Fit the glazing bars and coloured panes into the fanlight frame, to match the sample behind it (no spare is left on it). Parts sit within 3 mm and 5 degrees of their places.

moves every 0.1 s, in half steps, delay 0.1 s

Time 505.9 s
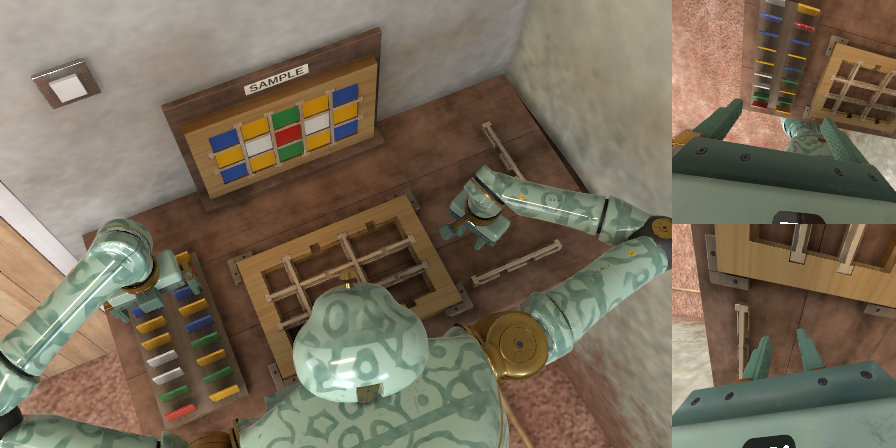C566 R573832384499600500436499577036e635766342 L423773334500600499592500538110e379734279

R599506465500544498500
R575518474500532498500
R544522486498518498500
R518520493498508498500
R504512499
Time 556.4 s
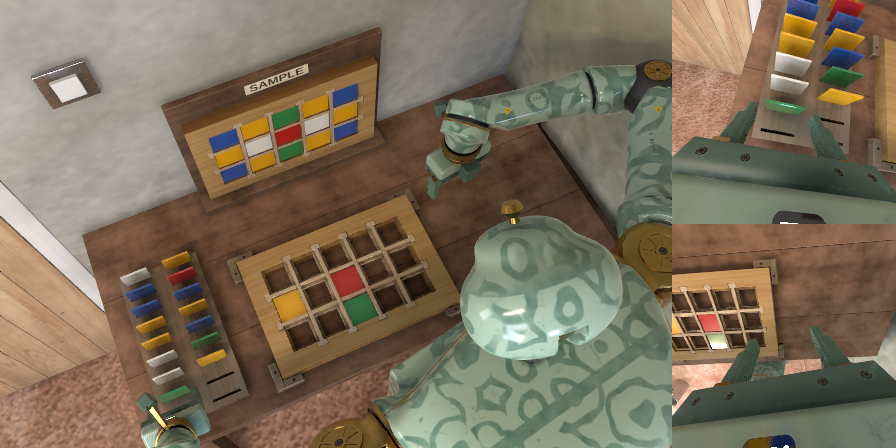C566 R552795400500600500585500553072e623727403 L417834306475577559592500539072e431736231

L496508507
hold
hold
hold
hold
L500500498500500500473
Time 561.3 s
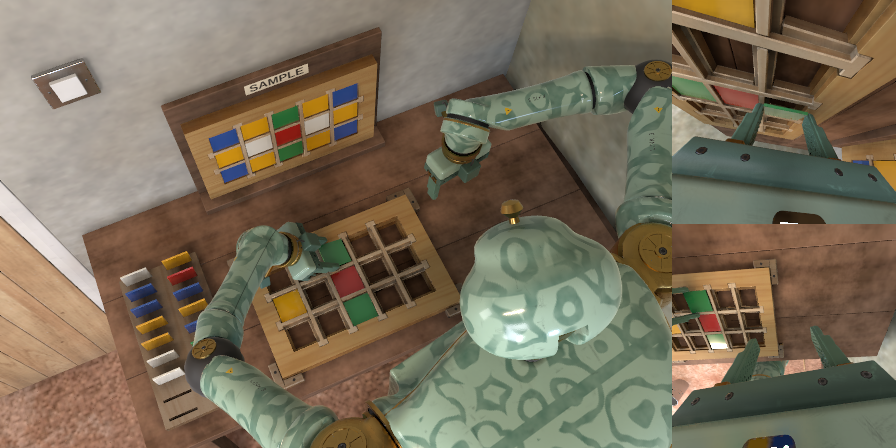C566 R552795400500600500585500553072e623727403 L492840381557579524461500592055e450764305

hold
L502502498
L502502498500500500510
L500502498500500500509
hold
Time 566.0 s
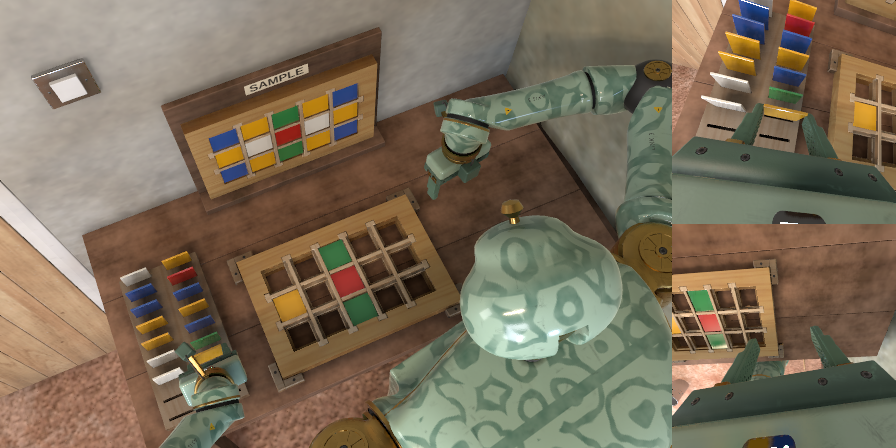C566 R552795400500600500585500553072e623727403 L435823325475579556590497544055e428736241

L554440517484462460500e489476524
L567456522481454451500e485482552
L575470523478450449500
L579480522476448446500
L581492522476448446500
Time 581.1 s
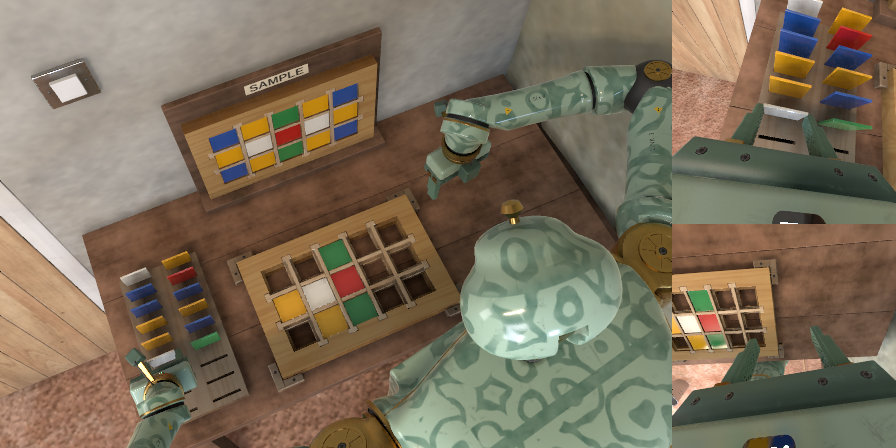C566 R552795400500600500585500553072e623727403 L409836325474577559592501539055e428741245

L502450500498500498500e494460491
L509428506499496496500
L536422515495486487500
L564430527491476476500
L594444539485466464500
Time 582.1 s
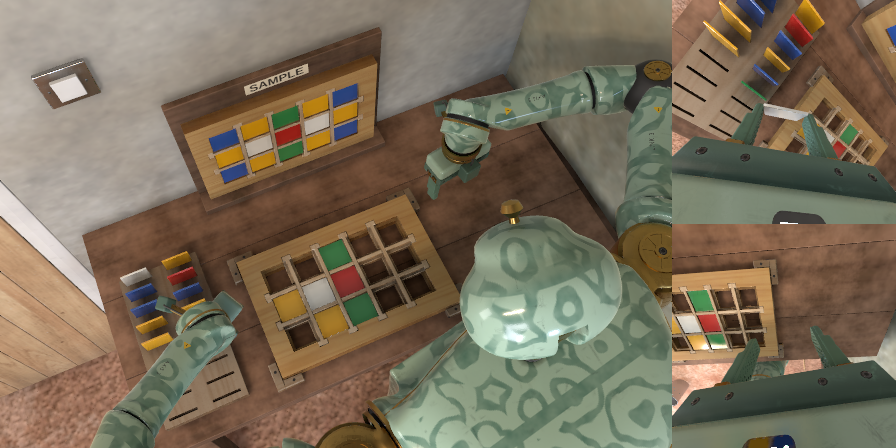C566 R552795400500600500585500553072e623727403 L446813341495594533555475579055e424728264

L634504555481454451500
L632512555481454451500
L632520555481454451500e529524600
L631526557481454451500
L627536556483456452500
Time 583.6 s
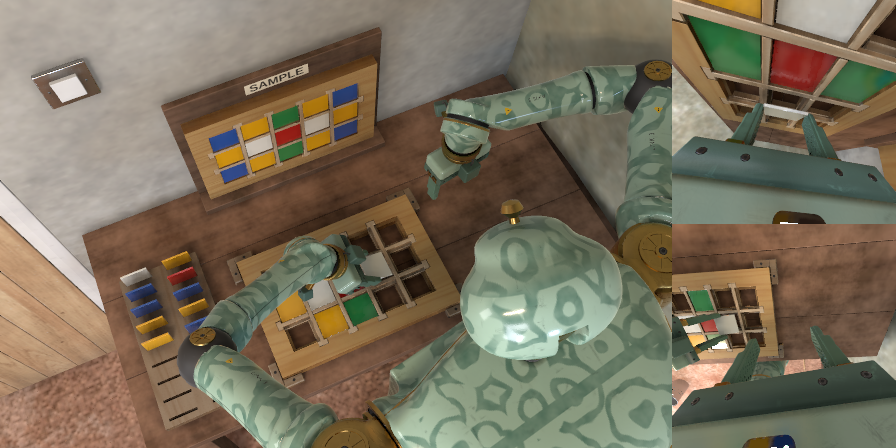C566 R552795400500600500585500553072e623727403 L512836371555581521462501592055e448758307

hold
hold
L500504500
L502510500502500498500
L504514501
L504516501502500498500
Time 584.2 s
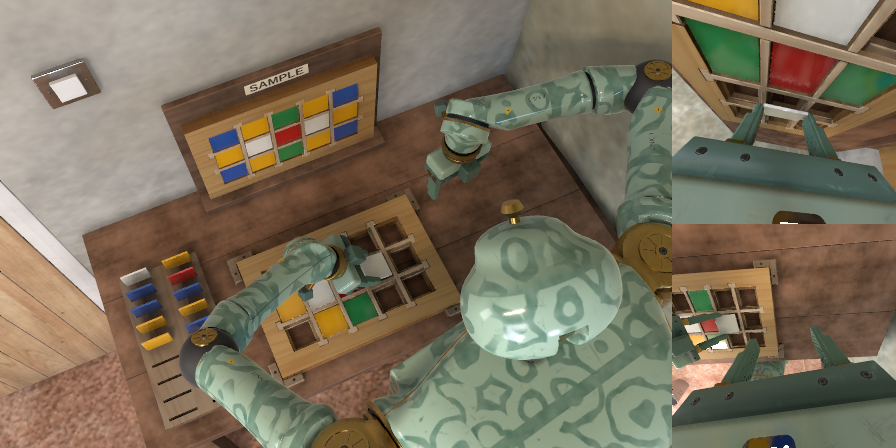C566 R552795400500600500585500553072e623727403 L513838372556580522462501593055e449760307

L504514501
L502512500
hold
L502502500500500500510
L500502500500500500509
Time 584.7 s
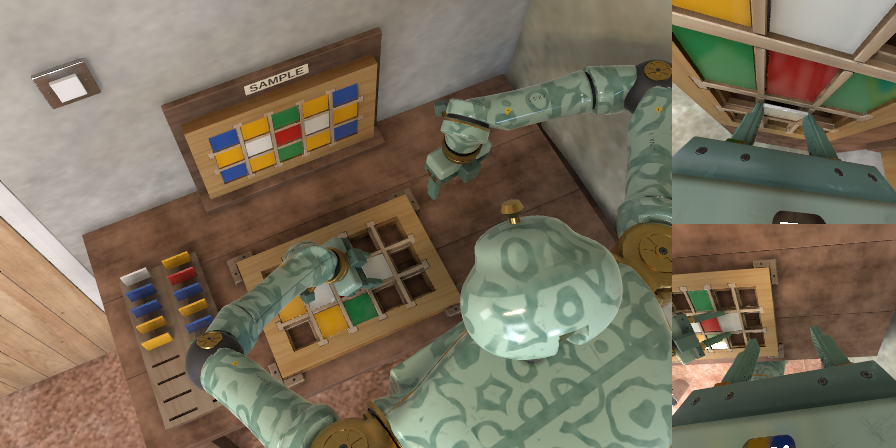C566 R552795400500600500585500553072e623727403 L513840372556580522462500593057e450762306

hold
hold
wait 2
L500488498
L496472497502502502500
L479450492504508509500
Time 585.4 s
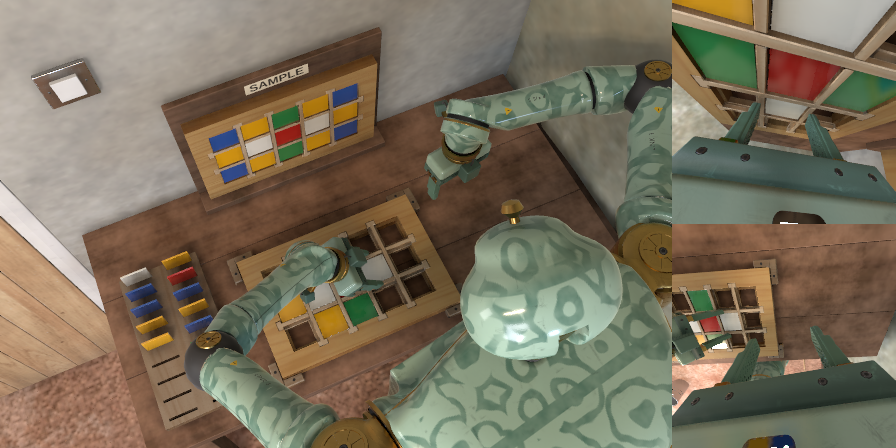C566 R552795400500600500585500553072e623727403 L513838372556580523463500593064e448760306

L457436479508518520508e458430498
L427430467514532533500
L403432456518544544500
L384442450520550553500
L376452446521554557500
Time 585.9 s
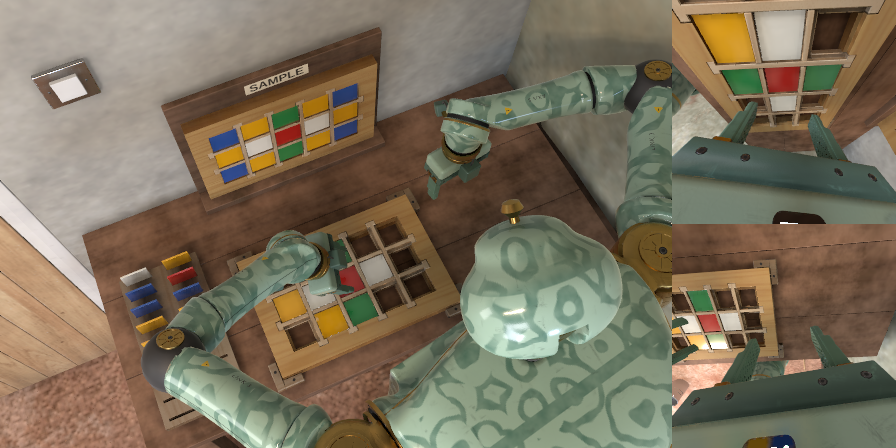C566 R552795400500600500585500553072e623727403 L493822363535591520494480598072e436740300

L374462448523554558500
L372472448523554558500
L369486449523554560500
L369496449523556560500e473486409
L371510450523556560500e479496402
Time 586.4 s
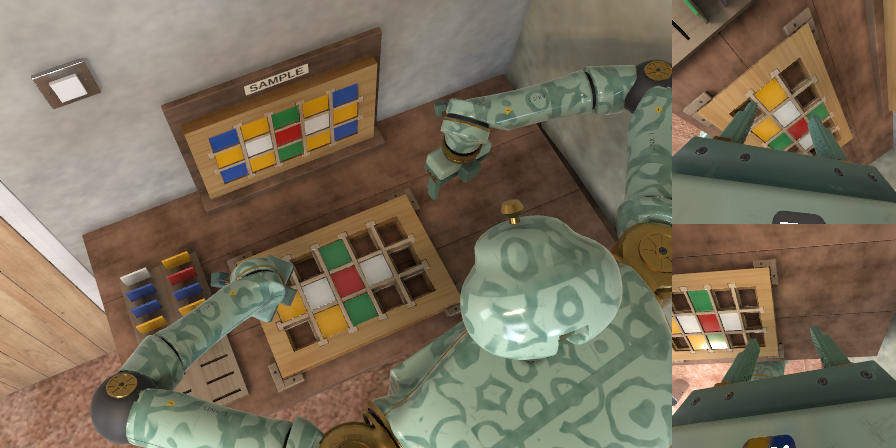C566 R552795400500600500585500553072e623727403 L461816350499595532552473581072e426730279

L373520452523554560500e486506399
L375534452523552558500e495520401
L384546456521548555500e501528413
L408556471518540544500
L435562487513528529500
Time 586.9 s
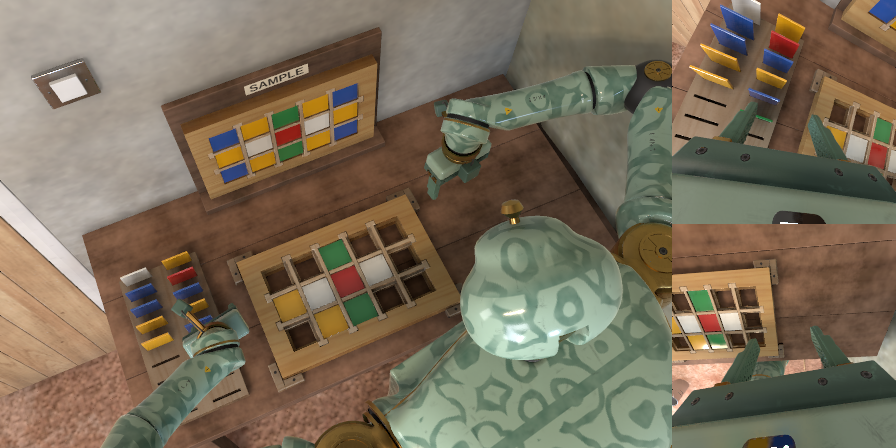C566 R552795399500600500585500553072e623727403 L432825339477580555589495545072e425735258

L462556505505514515500
L482548517
L492532519
L495520513
hold
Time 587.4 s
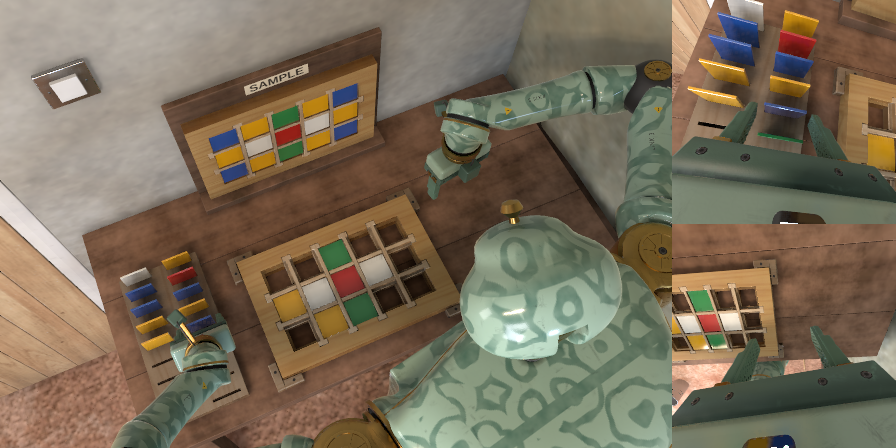C566 R552795400500600500585500553072e623727403 L426836342475577558592501539072e426742262

L500502502
L500500500
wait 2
L500500498500500500473
hold
L500498500
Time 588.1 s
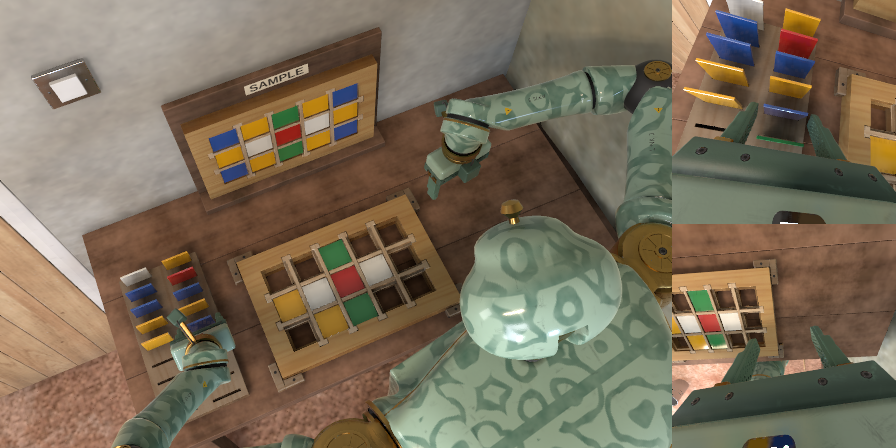C566 R552795400500600500585500553072e623727403 L426836342475577558592500539055e426743262

hold
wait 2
L500490500
L502476498
L502452498
L504430499499496496500e492454480
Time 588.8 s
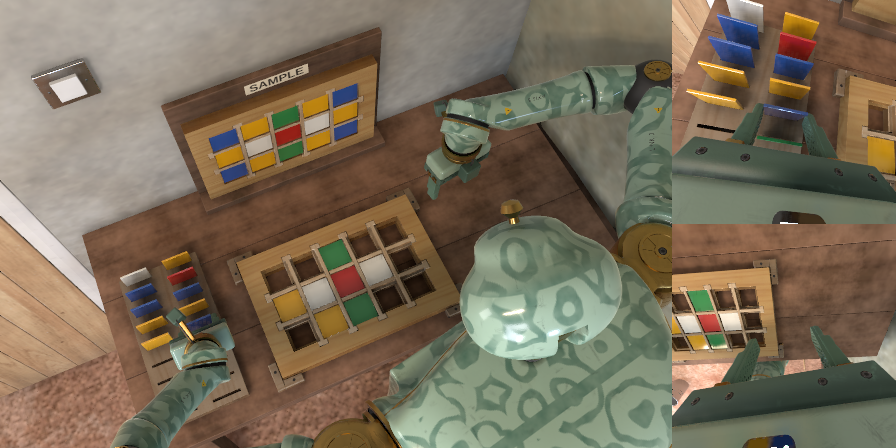C566 R552795400500600500585500553072e623727403 L426834342475577558592500539055e426741261

L515422497495486485500e493452482
L529426496489474473500e495456487
L547440491484462460500
L559454489479454451500
L566470489478450447500
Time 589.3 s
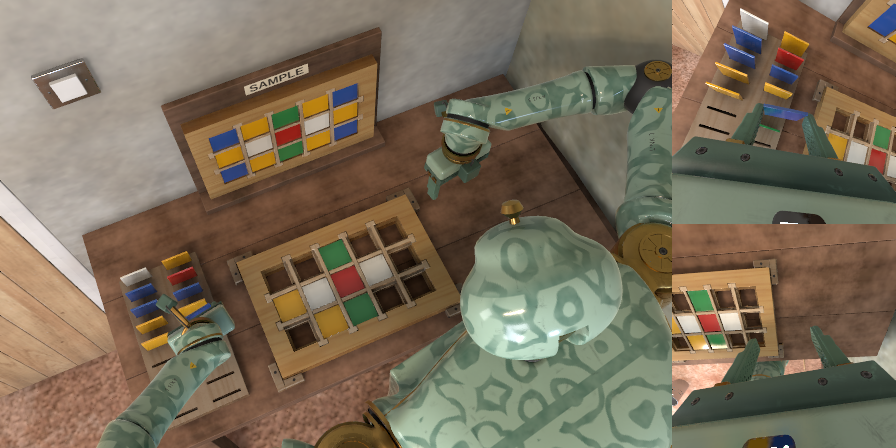C566 R552795400500600500585500553072e623727403 L433816341482586547580485559055e424729258

L567480491477448444500
L569492491477448444500
L569500491477448444500
L569512491477448444500
L569522491479448445500e501508525
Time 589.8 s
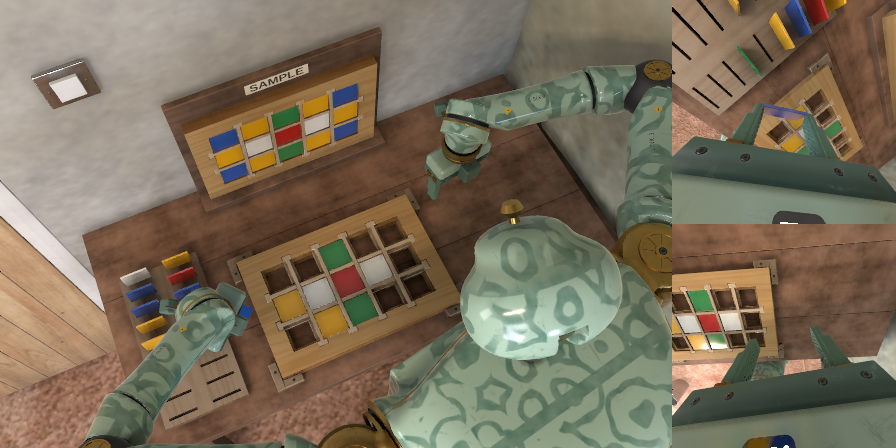C566 R552795400500600500585500553072e623727403 L450813338510596526533473590055e424727265

L569534493478450447500
L568542495478450447500
L566554495478450447500
L562562494482452449500
L550564496486462460500
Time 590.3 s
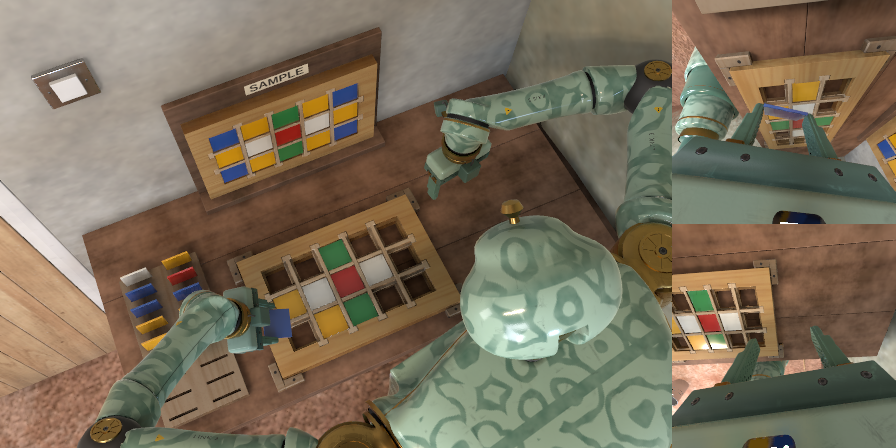C566 R552795400500600500585500553072e623727403 L468824337545587519479490597055e425736271

L533560497491474474500
L518544500495486487500
L506530499
L500514498
L500504498
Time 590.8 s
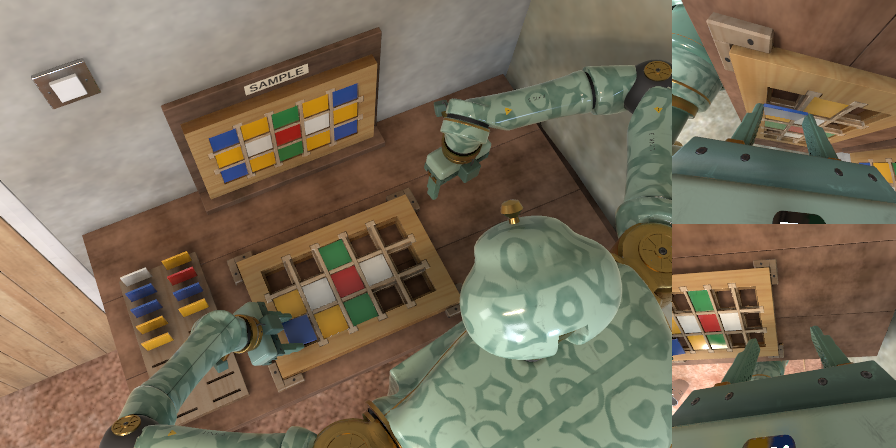C566 R552795400500600500585500553072e623727403 L474836337556580522462501592055e427745272

hold
hold
hold
L502504500502500498500
L504510501503500496500
L506514501
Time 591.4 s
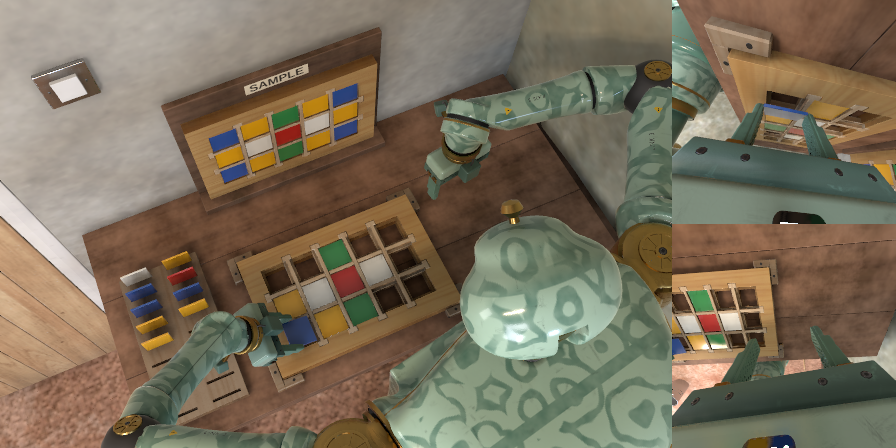C566 R552795400500600500585500553072e623727403 L474837337556580523462500592055e428746272

L506516501500500498500
L506514501
L504510501
hold
L502502500500500500510
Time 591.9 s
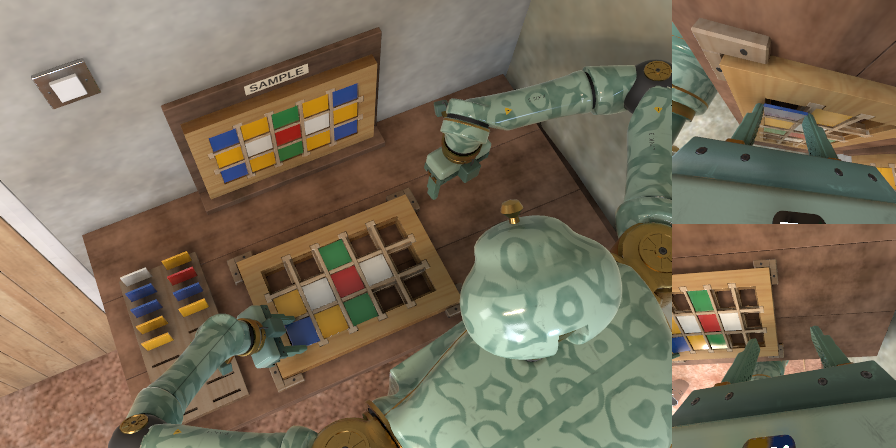C566 R552795400500600500585500553072e623727403 L475840337557579523462501592055e429749273

L502502500500500500509
hold
hold
L500500498
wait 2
L500488500
L498472500502502502500
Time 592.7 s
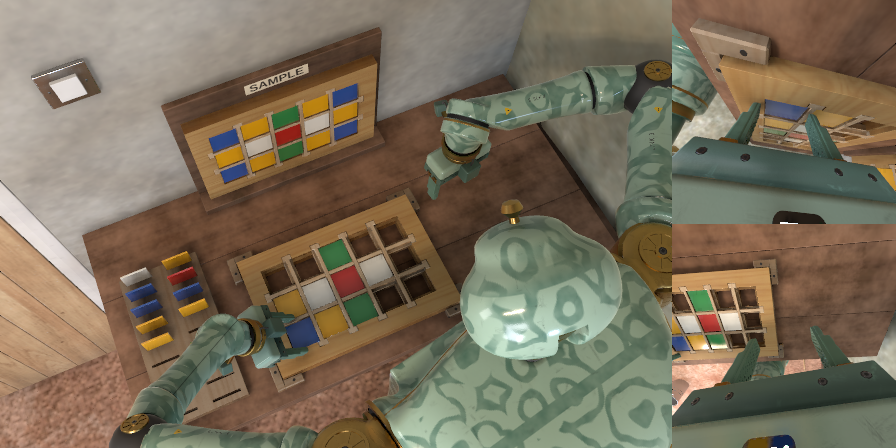C566 R552795400500600500585500553072e623727403 L475840337557579523462501592064e429749273

L482450496506510509500
L465434493508520520508
L439426488513534535500e481426474
L417430485519544549500e484428466
L404440483521552555500e490440459
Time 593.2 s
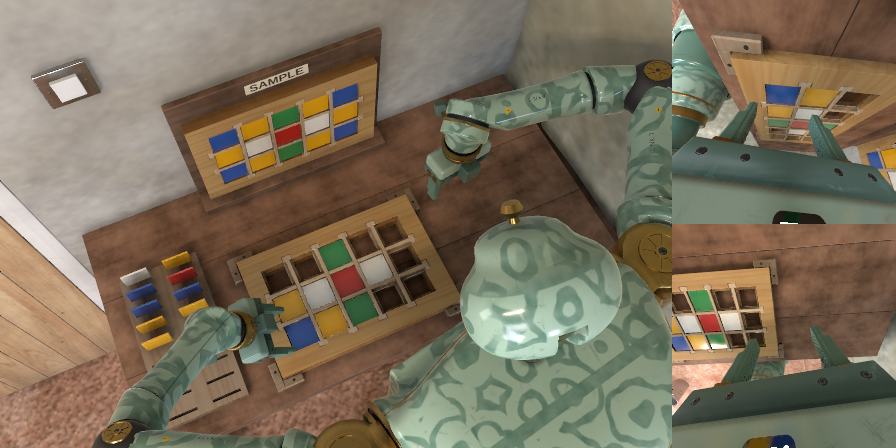C566 R552795400500600500585500553072e623727403 L468827336549585521475490596072e425738269

L399452484523554558500e495456456
L399466486523554558500
L399476486523554560500
L399488486523554560500
L398498488523554560500
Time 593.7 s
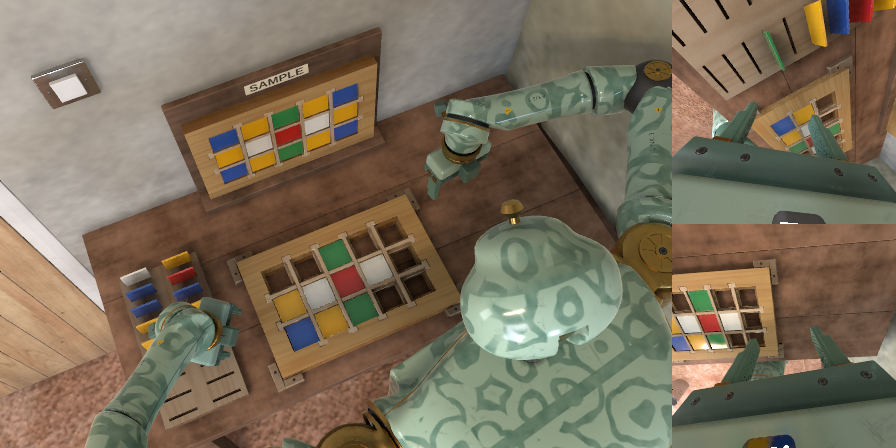C566 R552795400500600500585500553072e623727403 L440816332509596527537472588072e424727254

L400510490523554560500
L402522490523554558500
L404536491523552556500
L412546492522548553500
L433556499518538542500
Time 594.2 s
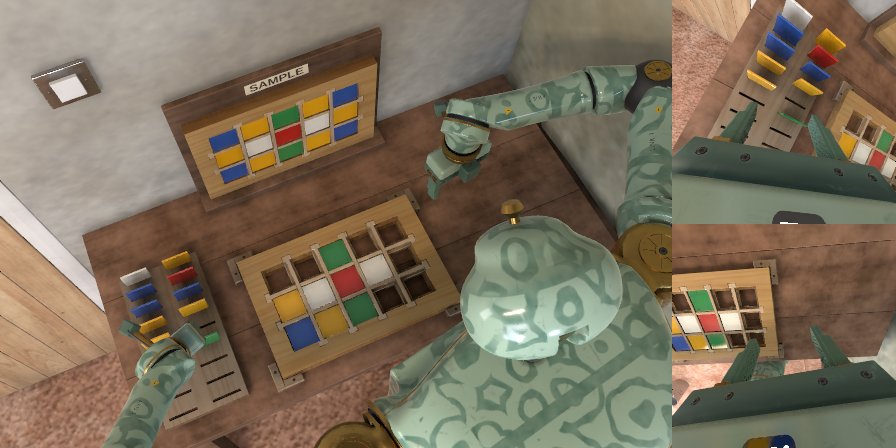C566 R552795400500600500585500553072e623727403 L415821330480585549583488554072e426732245

L454562507513526527500
L474558515505512513500
L486550520501504504500
L493534517
L496520511
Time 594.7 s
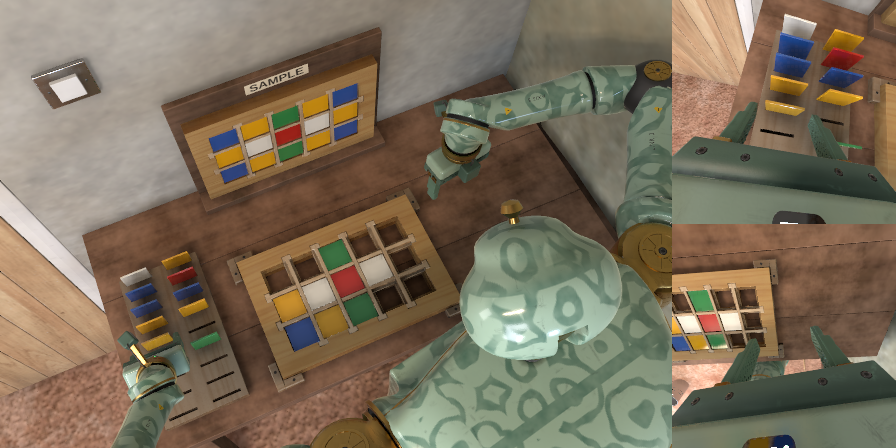C566 R552795400500600500585500553072e623727403 L406835333475577559592500539072e427742251

hold
hold
L502500500
hold
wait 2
L500500500498500500500
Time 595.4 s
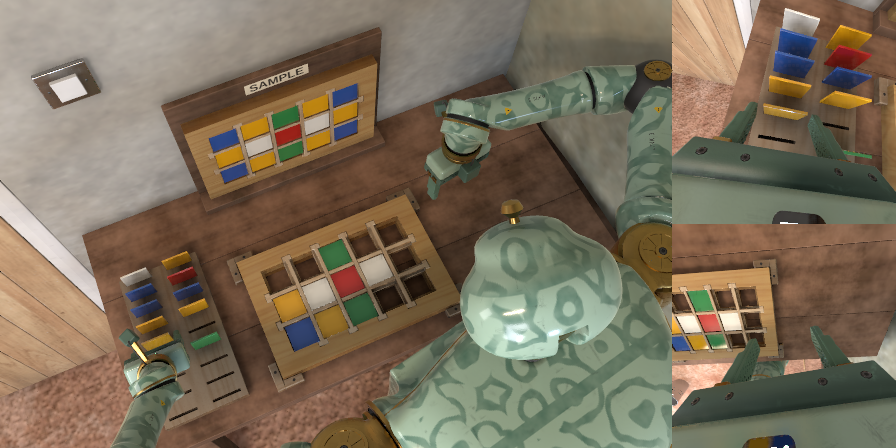C566 R552795400500600500585500553072e623727403 L405836334475577559592500539072e427743252

L500500500496500499500
L500498502494498499500
Le494486517
L500498500496500497500
L500500500
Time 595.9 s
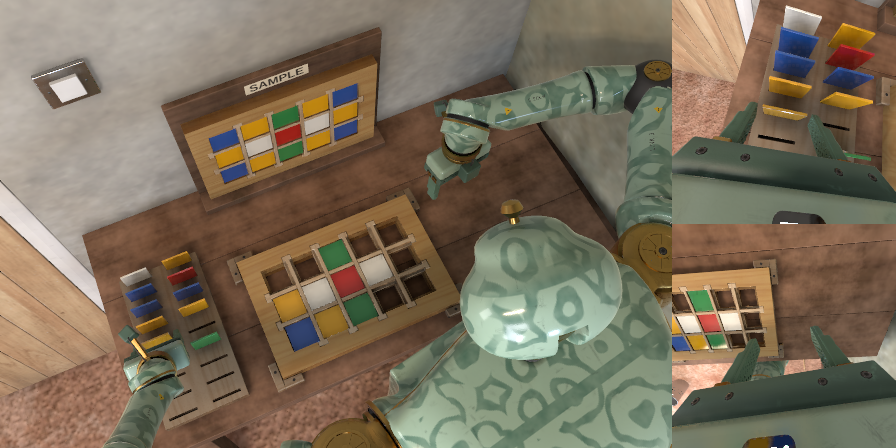C566 R552795400500600500585500553072e623727403 L405836334476579556592501540072e426740256

hold
hold
L500498500500500500473
hold
hold
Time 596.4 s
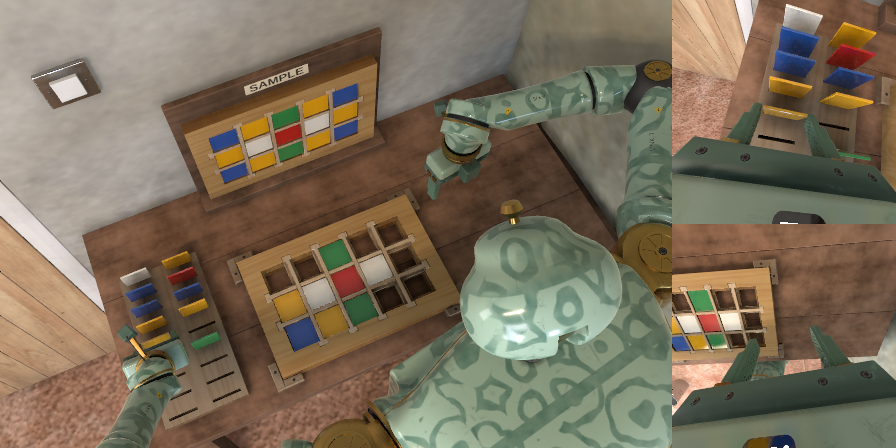C566 R552795400500600500585500553072e623727403 L405837334476580555592500539055e426739256

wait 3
L500490498
L500476498
L502452500500498500500
L505430505498494498500e496458479
L524422515495486487500e497462483
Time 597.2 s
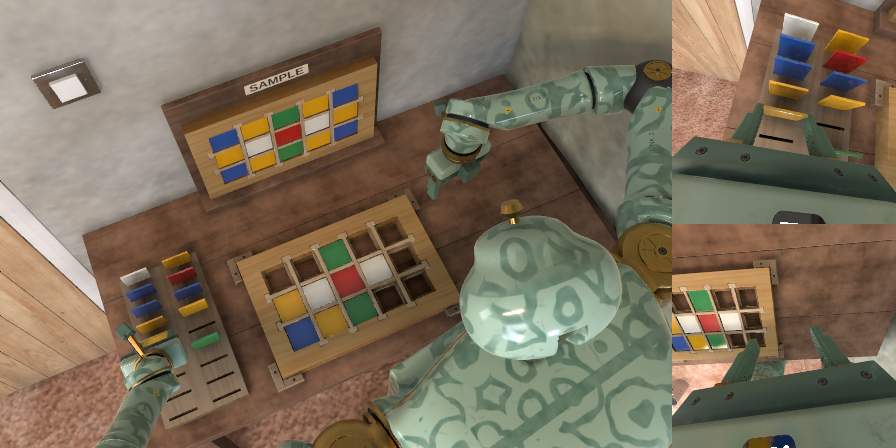C566 R552795400500600500585500553072e623727403 L405830334476580555591500541055e425734253

L546426526489474473500e496466497
L572440537484462460500
L591454547481454451500
L600470553478450449500
L602480553478448447500
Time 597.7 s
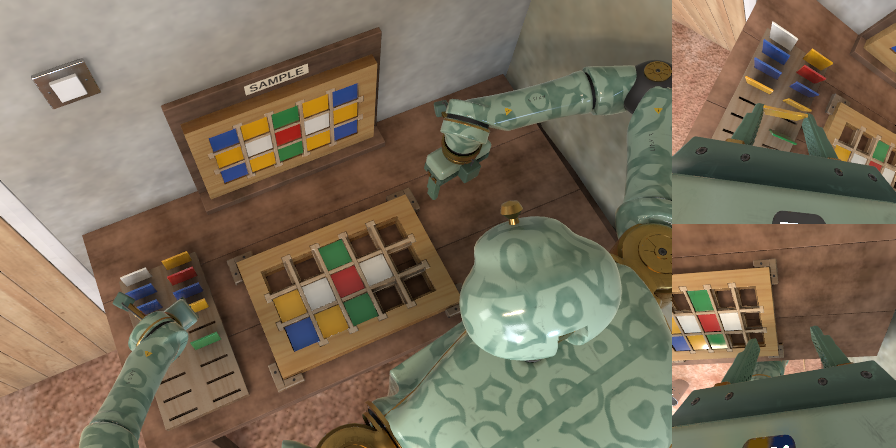C566 R552795400500600500585500553072e623727403 L421814343487591539572481567055e424727262

L602492553478448447500e507488595
L602502553478448447500e512496590
L603512555480448447500e517510587
L603522553480448447500e521526578
L601532555480448447500e526540575
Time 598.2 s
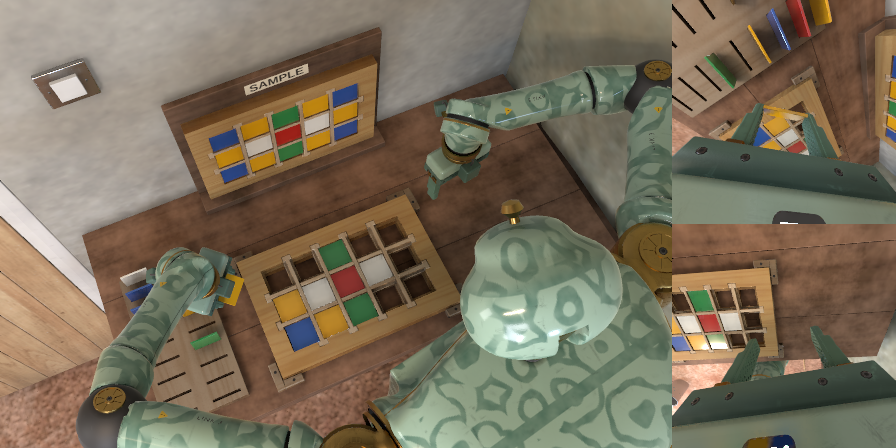C566 R552795400500600500585500553072e623727403 L447814357518596521522475594055e427727285

L599544555480448447500
L597556556480448447500
L591562553481452451500
L573564541487460463500
L550560526491472474500
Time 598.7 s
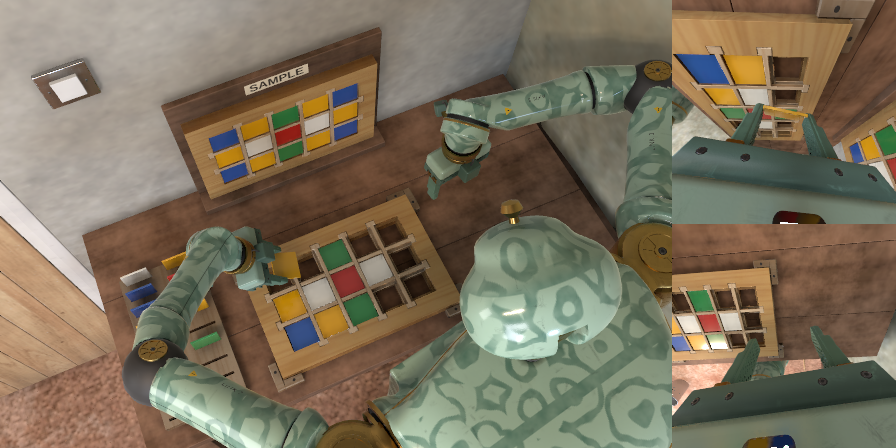C566 R552795400500600500585500553072e623727403 L471827371550584520471495596055e437745301

L524546513497484485500
L507532504
L500516500
hold
hold
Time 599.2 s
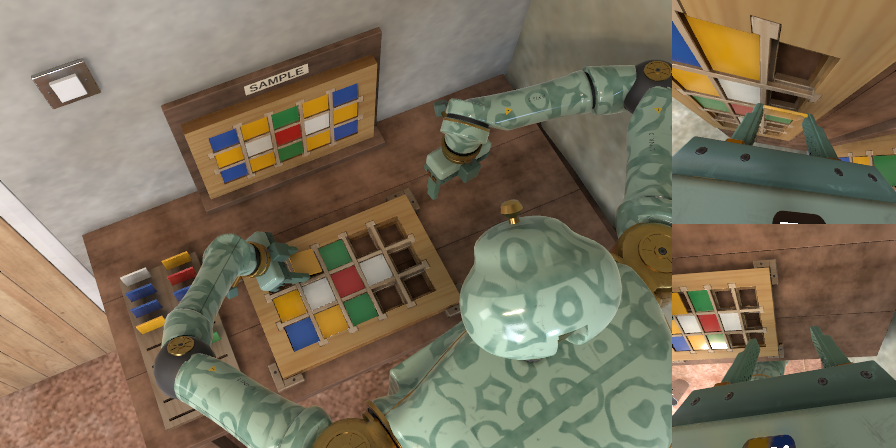C566 R552795400500600500585500553072e623727403 L476836374556580523461500592055e441752302

hold
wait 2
L500502498
L502508498500500498500
L504514501
L504514501500500498500
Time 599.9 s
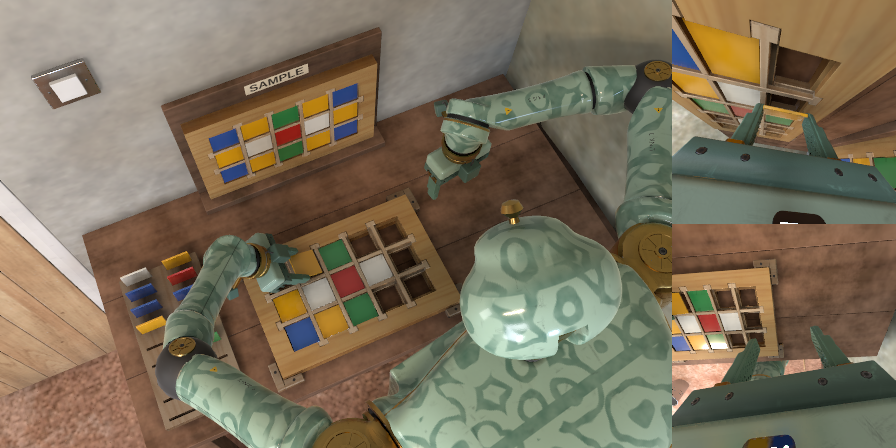C566 R552795400500600500585500553072e623727403 L476838374556579523461501592055e442754302

L504512501
L504508501e509514498
Le505512497
L500502500500500500510
L500500500500500500509
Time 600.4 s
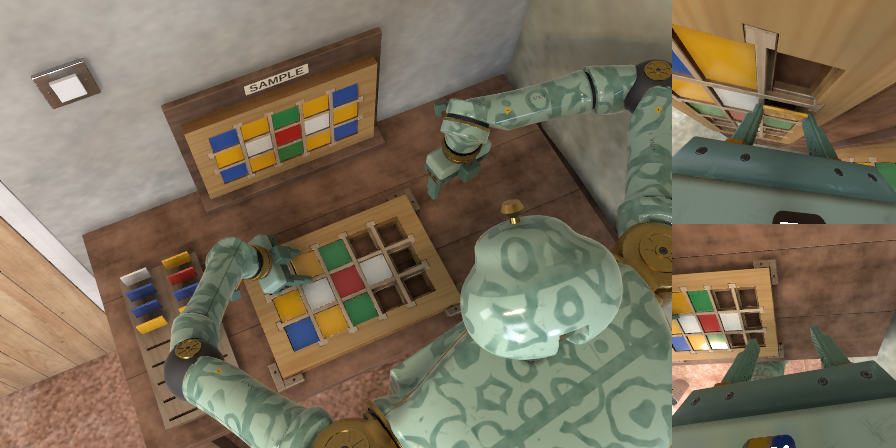C566 R552795400500600500585500553072e623727403 L477840374557579523462501592065e443757302

hold
hold
hold
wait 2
L500486498
L496470497502502502500
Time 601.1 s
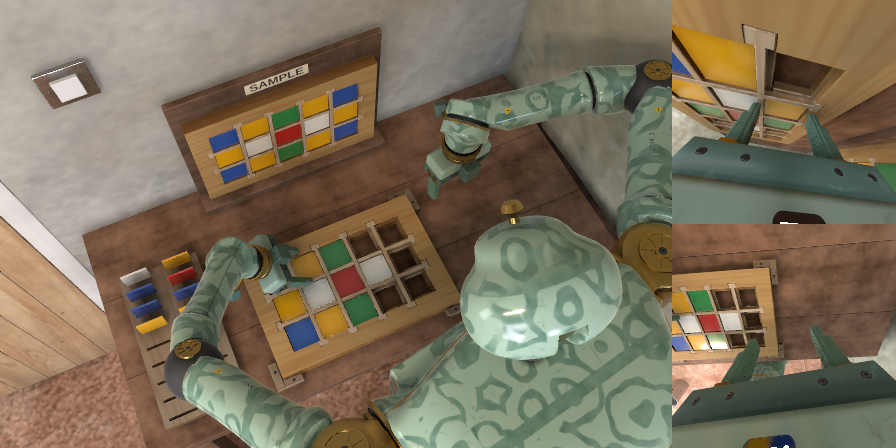C566 R552795400500600500585500553072e623727403 L477839374557579523462501592064e443756302

L485448491504510509500
L473434482508520520508
L453428472515534536500
L437432461519546549500
L427442457521552555500
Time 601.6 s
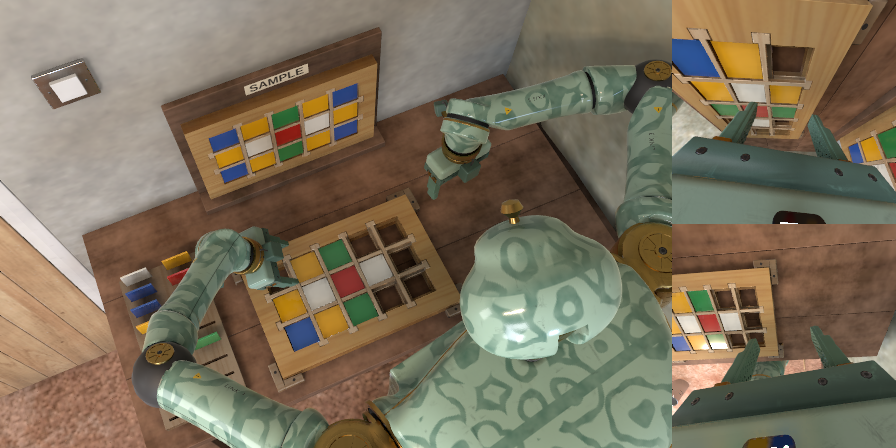C566 R552795400500600500585500553072e623727403 L468824369542589520485485598072e433740296

L423452456523554558500e469428459
L421464456523554558500
L421474458523556558500
L420488459523556558500
L420500459523554558500
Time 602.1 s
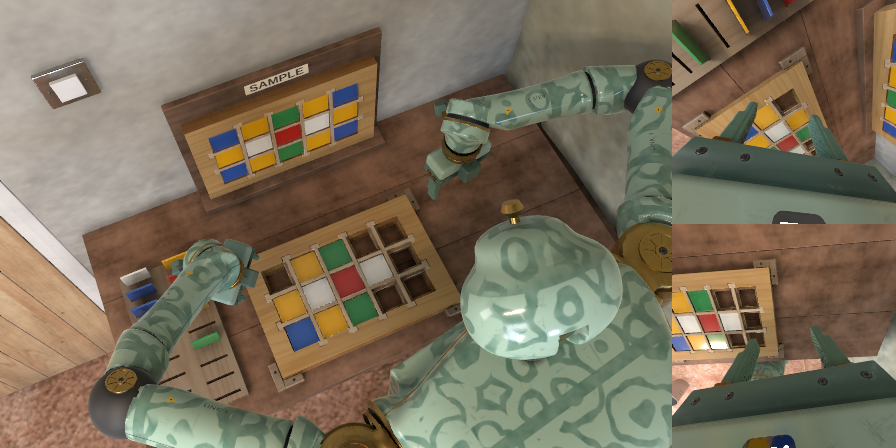C566 R552795400500600500585500553072e623727403 L448815358505596529543472586072e426728282

L422512460523552558500
L424524460523552560500
L427536465523552558500
L433546470522548553500
L447556481516538540500
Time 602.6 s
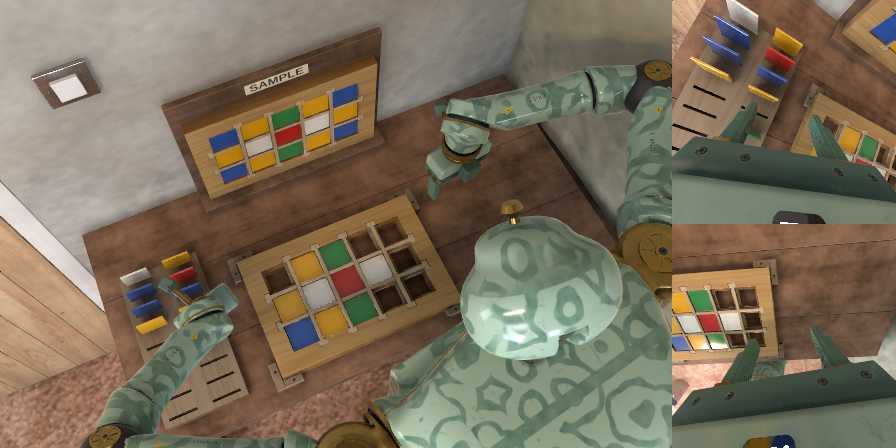C566 R552795400500600500585500553072e623727403 L429823348478583552586491550072e425735265

L460560494511526527500
L476556509505512513500e509538516
L486546520503504505500e508530530
L494530519e507520528
L496520511
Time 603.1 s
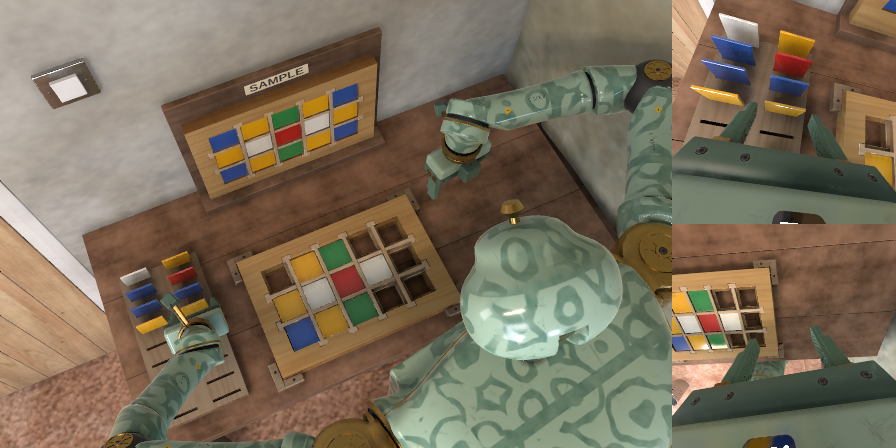C566 R552795400500600500585500553072e623727403 L422836350475577559592500538072e427743267

hold
L500502502
hold
hold
hold
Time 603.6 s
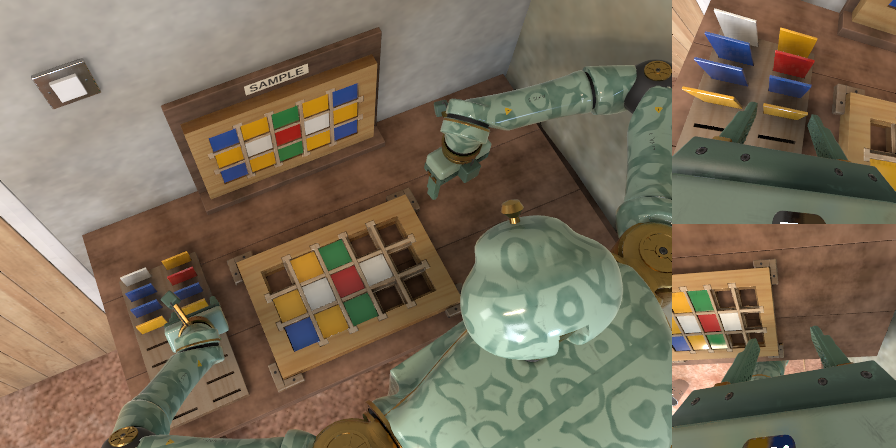C566 R552795400500600500585500553072e623727403 L422837351475577559592500539072e427744268

L500498498500500500473
hold
hold
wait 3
L500490500
L502476500
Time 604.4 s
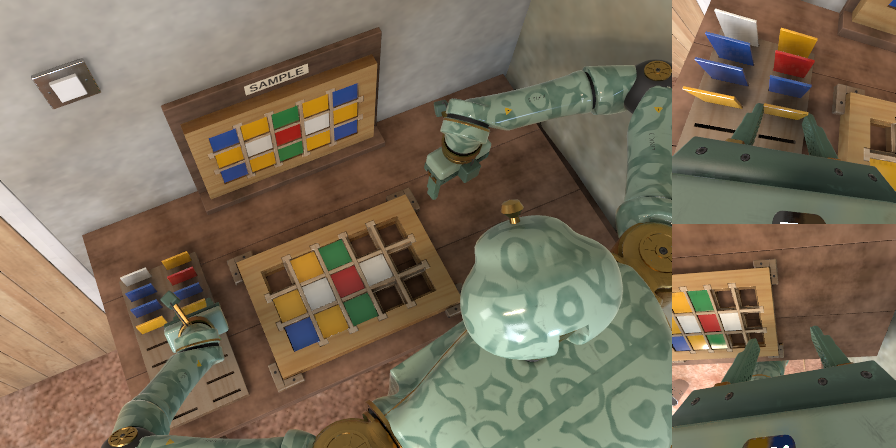C566 R552795400500600500585500553072e623727403 L422836351475577559592500539055e427744268

L504452501500498500500
L509430504499494496500
L530420514495484485500
L558426524489474473500e493442533
L589440536482462460500
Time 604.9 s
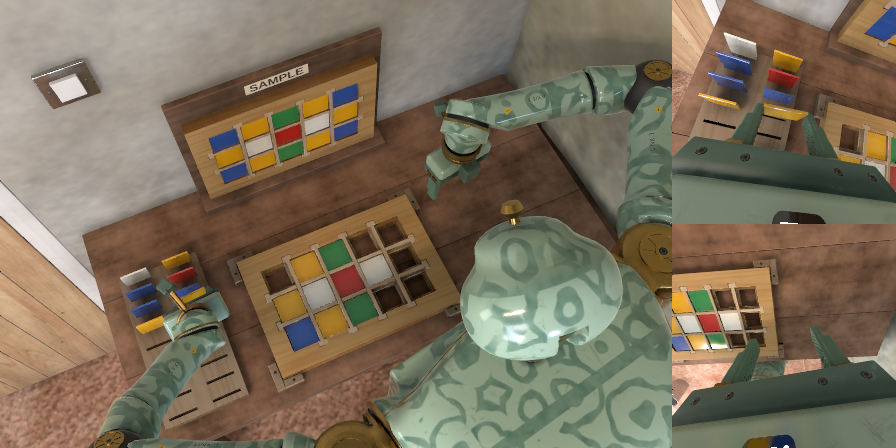C566 R552795399500600500585500553072e623727403 L428820354477581554587493549055e425733269

L607454544478452449500
L619468546477448444500
L622480545477448444500
L623492547479448445500e532492594
L623502549479448445500
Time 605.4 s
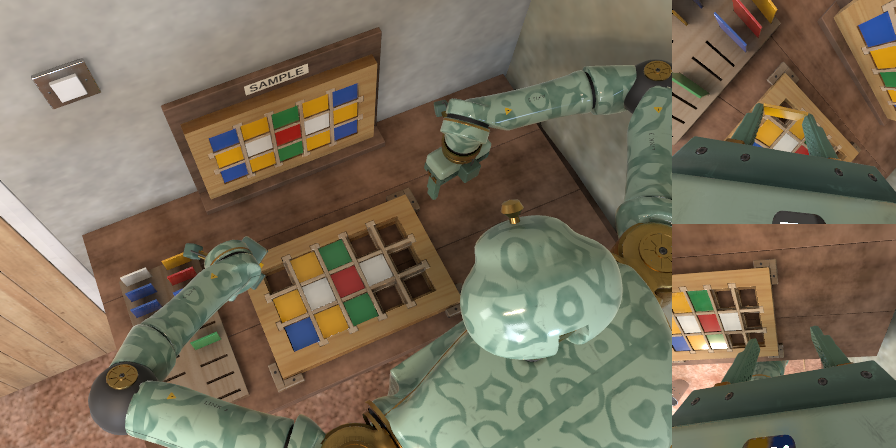C566 R552795400500600500585500553072e623727403 L457813365500595530547473584055e429727292

L621514549479448445500
L621524547479450445500
L619534548479450445500
L617542548480450447500
L613552549482450449500
